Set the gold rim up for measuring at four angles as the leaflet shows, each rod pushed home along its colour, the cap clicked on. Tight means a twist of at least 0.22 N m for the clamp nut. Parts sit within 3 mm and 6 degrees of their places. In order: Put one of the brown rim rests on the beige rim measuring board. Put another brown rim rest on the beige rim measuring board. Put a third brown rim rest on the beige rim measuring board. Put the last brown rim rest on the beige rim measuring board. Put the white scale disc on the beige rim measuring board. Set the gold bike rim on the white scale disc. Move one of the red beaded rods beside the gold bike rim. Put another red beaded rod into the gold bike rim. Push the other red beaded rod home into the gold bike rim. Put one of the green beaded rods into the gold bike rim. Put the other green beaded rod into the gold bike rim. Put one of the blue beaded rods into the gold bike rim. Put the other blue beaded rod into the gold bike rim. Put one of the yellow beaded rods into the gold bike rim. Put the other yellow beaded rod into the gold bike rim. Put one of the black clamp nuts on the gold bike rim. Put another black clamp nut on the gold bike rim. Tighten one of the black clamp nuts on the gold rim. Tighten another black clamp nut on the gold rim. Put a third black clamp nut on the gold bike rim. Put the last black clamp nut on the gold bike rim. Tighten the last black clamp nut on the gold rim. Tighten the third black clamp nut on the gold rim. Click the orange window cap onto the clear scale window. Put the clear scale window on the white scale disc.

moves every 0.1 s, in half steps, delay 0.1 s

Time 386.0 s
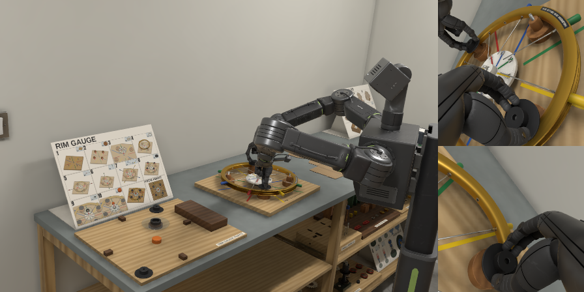C519 R549685747505600496416506554030t513518604i520560605m505561605r491534556l482533550e638614751 L555685683498600494488493401029t513482604i520441605m505440605r491466555l482467550e546610595

R503508501502634499500i499503501e414496457 L500508496499638498500
R503508501501642497500e402490442 L503508497499644498500
R504506499501638497500i500504501m500501501e395472426 L503506497500640496500
R504494499501604497500e418464434 L503496497500606496500i499500500
R502484499502554499500 L503486497501556497500
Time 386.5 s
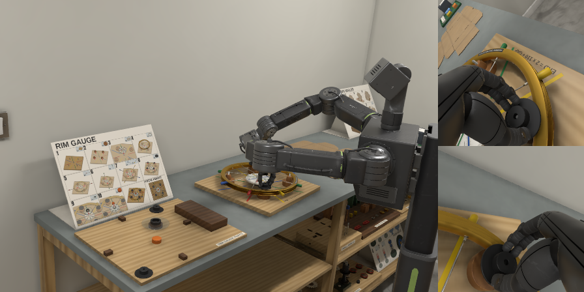C519 R549685747501600493489507599029t513518604i519559605m505560605r491534556l482533550e623612743 L555685683494600497415493448029t513482604i520440606m505440605r491466555l482467550e545628601

R502482499502482499500i501505501e504470494 L502482499500484500500
R502484499503422501500i501503501 L504484499501422502500
R505490496500382500500i500499500e581510556 L506490498499380503500
R504494494500364500500i500497500e597550571 L503494497500362500500
R501496497501362502500i500497499 L502496499504362499500
